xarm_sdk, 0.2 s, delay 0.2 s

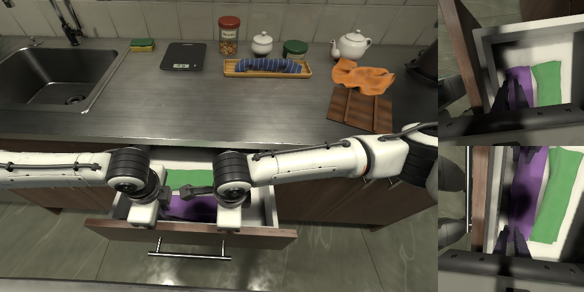R 329 -10 796, 7 -1 -100, 100 0 7, 16. L 328 166 795, 6 0 -100, 100 0 6, 16. Base. Head 3 52. Camera 145 4 1344, 61 3 -79, 5 -100 0
right.set_servo_cartesian([329.4, -10.3, 796.3, 176.2, 0.3, 90.0])
right.set_gripper_position(107)
left.set_servo_cartesian([328.4, 166.1, 795.0, 176.4, -0.2, 90.1])
left.set_gripper_position(108)
base.move(0.0, 0.0, 0.0)
head.move(3.0, 52.1)

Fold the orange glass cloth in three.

right.set_servo_cartesian([327.0, -10.4, 797.9, 178.8, 0.2, 90.0])
left.set_servo_cartesian([326.3, 166.0, 796.4, 178.8, 0.0, 90.1])
head.move(2.9, 52.0)
